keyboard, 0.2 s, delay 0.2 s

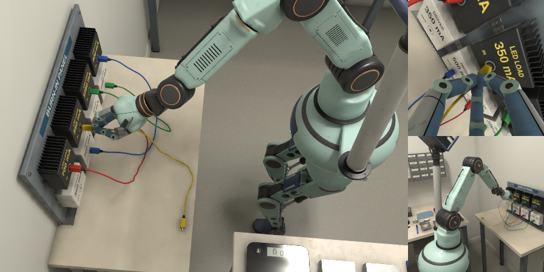R -239 936 564, -81 58 -7, -37 -40 84, 0, tips 0 -4 146, 4 4 145, -5 5 147. Base. Camera 1147, 3 86 50, 100 -4 0

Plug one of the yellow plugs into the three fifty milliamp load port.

> a3 e2 j7 z60
